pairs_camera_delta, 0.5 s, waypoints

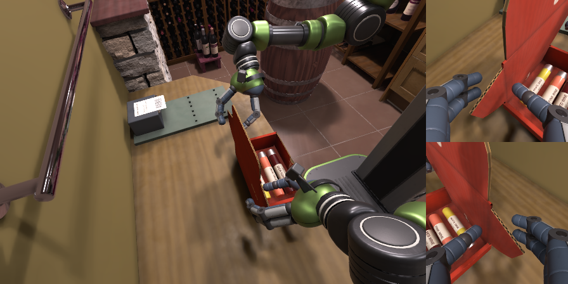R 54 -53 591, -34 93 13, -91 -36 21, 41, tips 0 -30 145, 12 29 146, -12 29 146. L 105 117 452, -59 12 80, 63 -56 55, 42, tips 0 30 146, 12 -29 147, -12 -29 147. Base. Camera 1410, -12 -61 -78

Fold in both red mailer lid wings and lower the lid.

R: position x=+0 y=-3 z=-4 rotation rx=+0.2 ry=+1.0 rz=+0.8 grip=-22 thumb thumb_x=+0 thumb_y=+12 thumb_z=+0 index index_x=+0 index_y=-11 index_z=+0 middle middle_x=+0 middle_y=-12 middle_z=+0 | L: position x=+0 y=-5 z=-4 rotation rx=+0.1 ry=-0.5 rz=-0.8 grip=-23 thumb thumb_x=+0 thumb_y=-12 thumb_z=+0 index index_x=+0 index_y=+13 index_z=+0 middle middle_x=+0 middle_y=+12 middle_z=+0 | base forward=+0 left=+0 turn_left=+0.0
